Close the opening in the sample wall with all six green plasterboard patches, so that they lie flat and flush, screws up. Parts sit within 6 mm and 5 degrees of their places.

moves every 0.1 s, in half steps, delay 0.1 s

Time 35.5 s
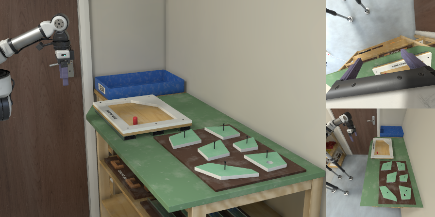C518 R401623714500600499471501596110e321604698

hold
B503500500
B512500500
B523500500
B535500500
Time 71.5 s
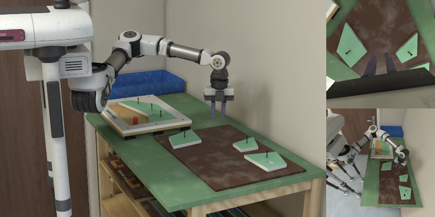C518 R555656690500600500600500499024e470587720

R569502420
R569502420
R569502420
R569504420
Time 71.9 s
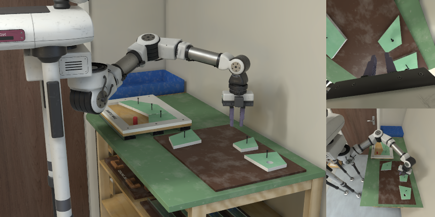C518 R570656673500600500600500499024e488589710

R569508420
R566514422
R560522428
R547528445
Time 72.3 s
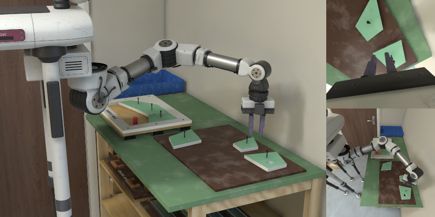C518 R585658655500600500600500499024e504593696

R528530468
R513524487
R506516496
R502510498
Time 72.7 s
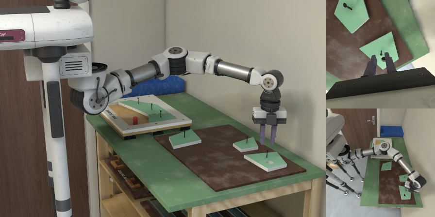C518 R592664647500600500600500499024e512597688

hold
hold
hold
hold
R498514498
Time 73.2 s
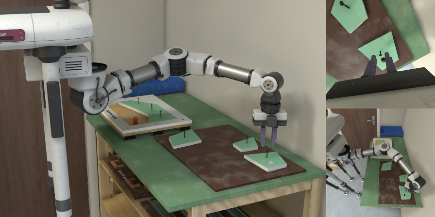C518 R592665647500600500600500499024e512598688

R498530498
R498536498
R500532498
R500524500
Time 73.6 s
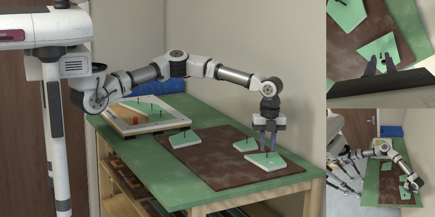C518 R592670646500600500600500499024e512600688

R500514500
R500506500
hold
hold
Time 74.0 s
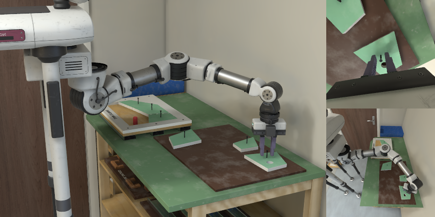C518 R592674646500600500600500499024e513602688

R500500500502500500476
hold
R500500500500500500500
hold
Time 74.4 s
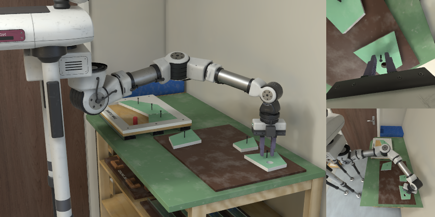C518 R592674646500600501600500499024e513602688

hold
hold
hold
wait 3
R500480500
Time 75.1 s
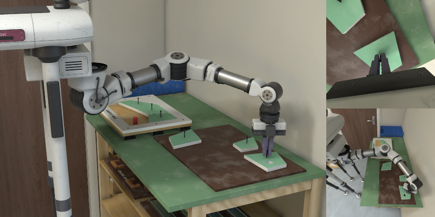C518 R592674646500600500600500499006e513602688

R500456502
R492430506
R479418515
R454428535
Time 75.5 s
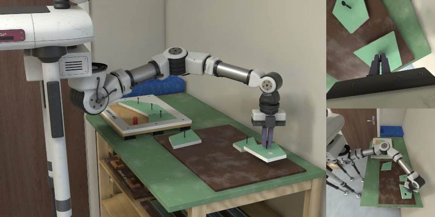C518 R591663647501600500600499499006e511598688

R433450554
R420472563e426474574
R414488565498502502500
R412498567e418502575
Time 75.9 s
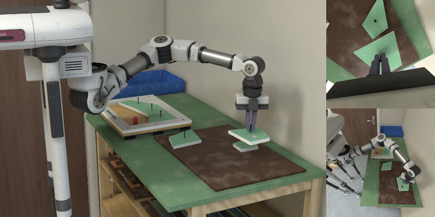C518 R576653659501600501600499499006e499589701

R412500567500502502500e416516573
R412500567500502500500
R412500567
R412500565500502502500
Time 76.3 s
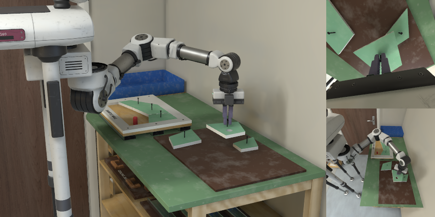C518 R557653674501600500600499497006e480589716

R414500565
R414500567498502502500
R412500567
R412500567500502500500e391510522
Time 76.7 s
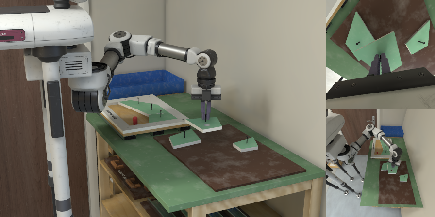C518 R538653688500600500600500496006e458588724

R414500567
R414498567500502502500
R412498567
R412500565500502502500
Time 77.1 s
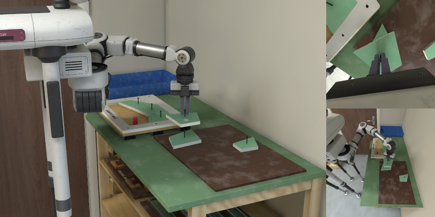C518 R519653703500600500600500495006e434590727

R414500565
R414500567500502500500
R414500567
R414500567500502502500e410518473
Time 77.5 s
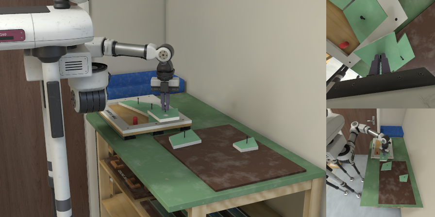C518 R499654718500600500600500493006e411592724

R414500567e418520471
R416500565
R419504561
R433508550
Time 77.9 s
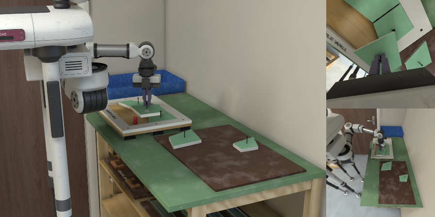C518 R481654732500600500600500492007e393596718

R448514539
R467516524
R485516513
R494510506
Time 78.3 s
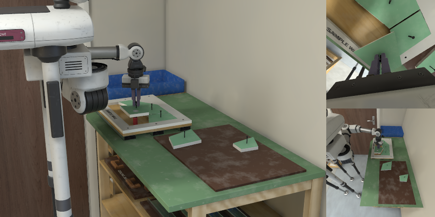C518 R471657739500600500600500492007e384599713

R498506502
R500504500
hold
hold
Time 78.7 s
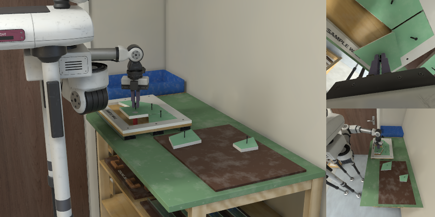C518 R470658740500600500600500492007e384599713

R500500498
hold
R500500500
hold
R500502500
R500506500500498500500
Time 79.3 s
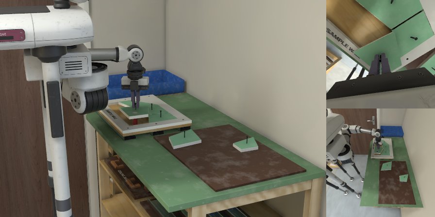C518 R471659740500600500600500492007e384600713

R500508500
R500510500500498500500
R500512500
R500512500
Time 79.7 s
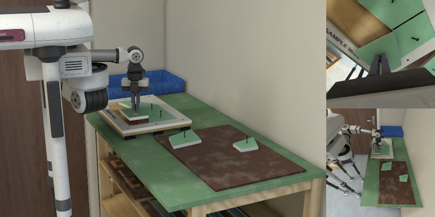C518 R470660740500600500600500494007e384600713

R500512498
R500514498
R500514500
R500512500
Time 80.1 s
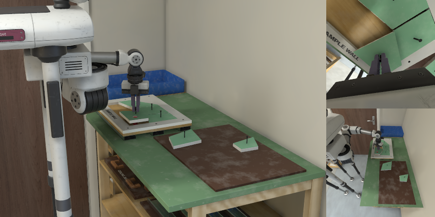C518 R470664740500600500600500494007e384602713

R500512500
R500514500
R500514498
R500510496
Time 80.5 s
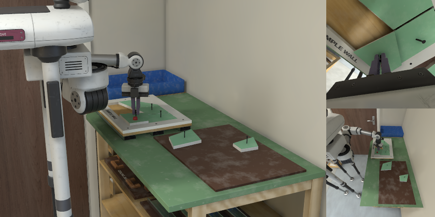C518 R470667740500600500600500494007e384603714

R500508498
R502506498
R502504498
hold
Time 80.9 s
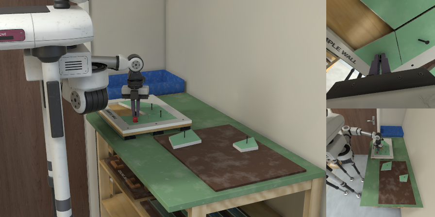C518 R470669739500600500600501494007e384604714

hold
R502502498500500500517
hold
hold
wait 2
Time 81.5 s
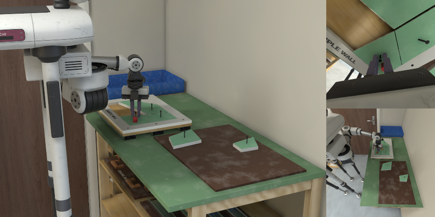C518 R471669739500600500600500494022e384604714

hold
R498488500
R498466500
R514450491
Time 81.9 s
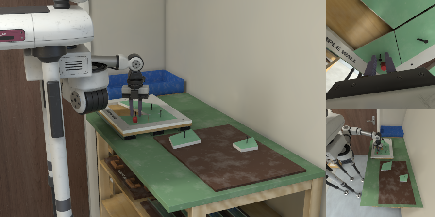C518 R470667739500600500600500494024e384604713

R536448470
R559458450500496500500
R575476440500492500500
R580492433498492498500
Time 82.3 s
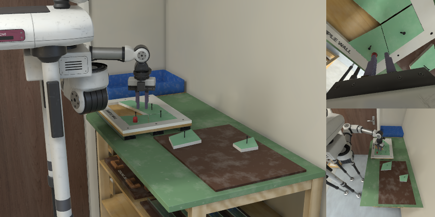C518 R480657731500600501600500496024e389597715

R580498433498492498500
R580500433500490500500e580492533
R582502431500490500500e586492531
R582504433500490498500
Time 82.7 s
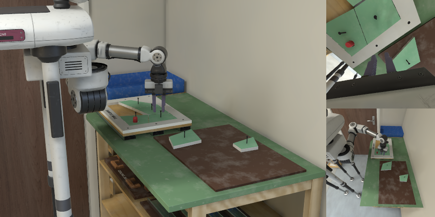C518 R497657717500600500600500503024e405594723

R580508433500490498500
R576514435498492498500
R569522442498494498500
R553528455
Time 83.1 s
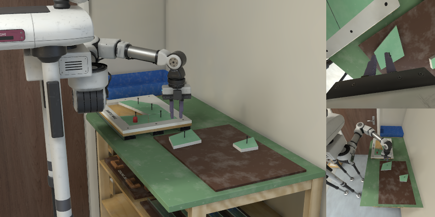C518 R515659702500600500599500510024e425592727

R532528472
R515522487
R506516496500500500500
hold
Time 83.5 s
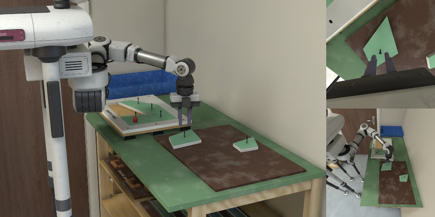C518 R521664697500600500599500511024e436594729

hold
R500500500
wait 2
R498516502
R496532504
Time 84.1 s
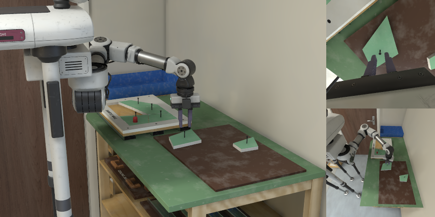C518 R521665697500600500599500511024e437594729

R498536502
R500534500
R500526500
R500516500
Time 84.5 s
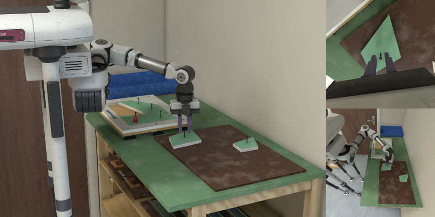C518 R521672697500600500599500511024e437597730

hold
R500502500
R500500500500500500476
hold
hold
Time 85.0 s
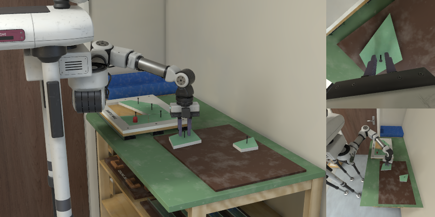C518 R521675697500600500599500511024e437598730

hold
hold
hold
hold
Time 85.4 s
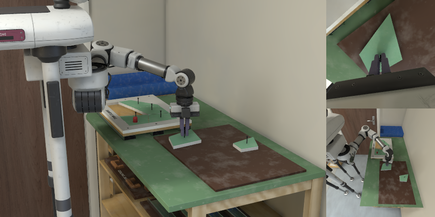C518 R521675697500600500599500511007e437598730

hold
R500480500
R498458502
R492434508
R483420519502504500500e467472492
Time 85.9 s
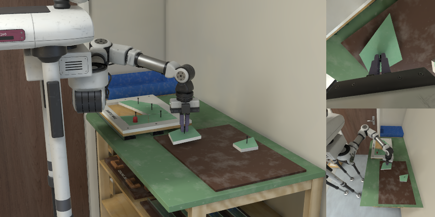C518 R520669698500600500599500511006e437596729

R464430540502520500500e445482491
R447452559500538502500e427496492
R438474568500552502500e419514493
R436488568500558500500
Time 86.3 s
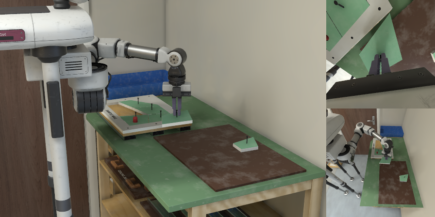C518 R512655708500600500600500491006e425592727

R438496568500560500500
R438500570500562502500
R436502570500562502500
R438500568500562502500
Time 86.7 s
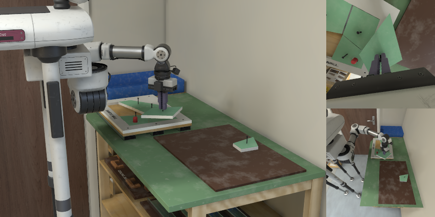C518 R498655723500600500585499447006e408598725

R438498568502562502500
R438500568502562500500
R436500568500562500500
R436500570500560502500e463526484
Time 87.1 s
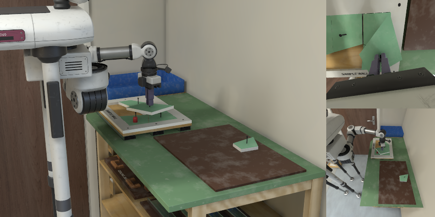C518 R484655737501600500552499415006e396603721

R438500570500560502500
R438502568500560502500
R434506570502546500500
R436514568500530500500
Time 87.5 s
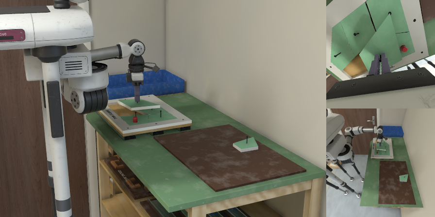C518 R470655753500600500510500401006e388608717

R451526553500516502500
R468534536
R483530519
R494520506
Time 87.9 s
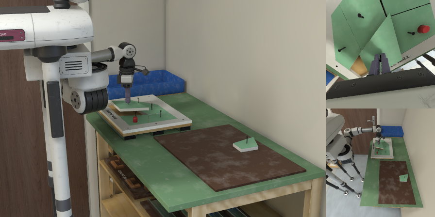C518 R460661763500600500500500400006e384612715

R500512500
R500506500
R500504500
hold
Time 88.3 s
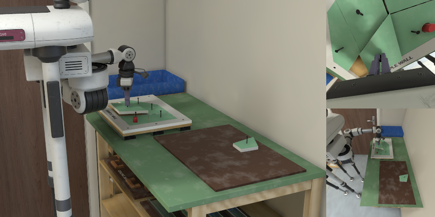C518 R460663764500600500501500400006e384613715

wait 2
R500502500
R500504498
R500506498
R500508500
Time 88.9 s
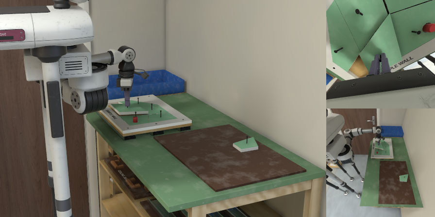C518 R460664764500600500501500400006e384614715

R500512500
R500514500
R500512498
R500510496
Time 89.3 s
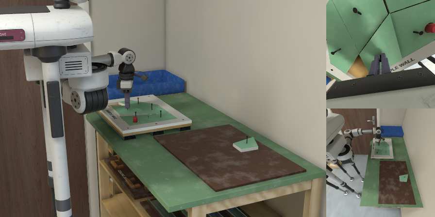C518 R460667764500600500501500400006e383615715

R500508498
R500506500
hold
hold
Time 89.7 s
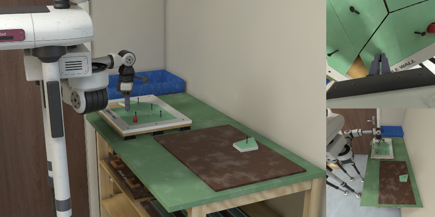C518 R460669763500600500501500400007e383616715

R500502500500500500517
hold
hold
hold
hold
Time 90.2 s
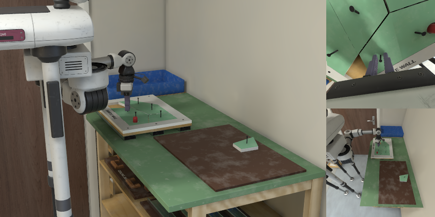C518 R460669763500600500501500400023e383616715

hold
R500496500
R500476500
R504456496
R527448482
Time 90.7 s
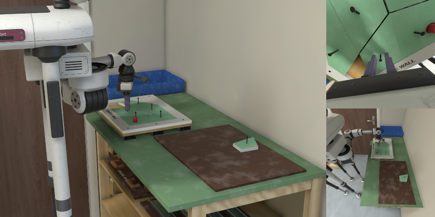C518 R460667763500600500501500400024e383615715

R552450465
R571466452
R581484445500498500500
R587494443500496498500
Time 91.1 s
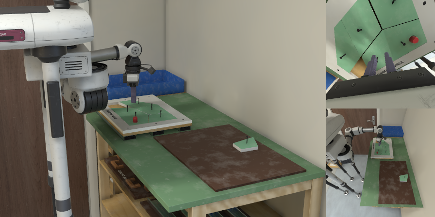C518 R470657756500600500501500400024e388609718

R589498441500496498500e554502529
R587500441500496500500
R587502441500496500500
R587500441500496498500
